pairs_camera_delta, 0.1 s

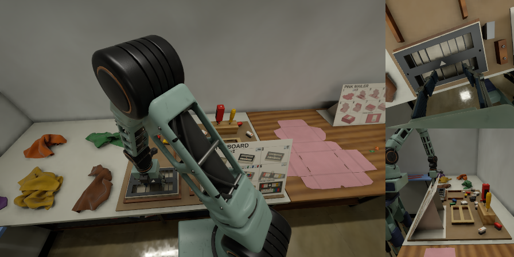R -188 268 703, 1 68 74, 100 -2 0, 74. Base. Camera 780, 0 -69 -73

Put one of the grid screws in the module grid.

position x=+44 y=-8 z=+1 rotation rx=+2.0 ry=+7.6 rz=+6.6 grip=-40 | base forward=+0 left=+0 turn_left=+0.0
